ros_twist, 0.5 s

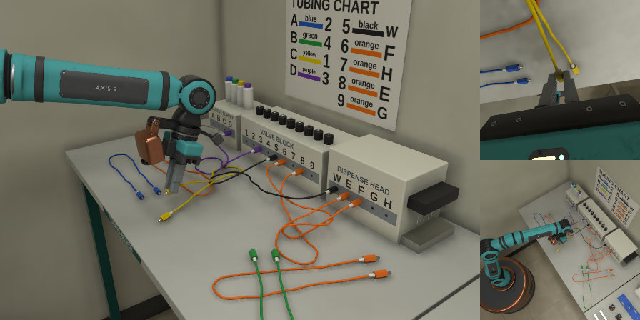R 673 -270 912, -35 4 -93, -12 -99 0, 13. Camera 196 -1045 1384, 61 68 -42, 73 -68 -3

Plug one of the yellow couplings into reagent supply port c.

twist: {linear: {x: 0.005, y: 0.001, z: 0.039}, angular: {x: -0.01, y: -0.08, z: 0.05}}
gripper: {position: 0.000}
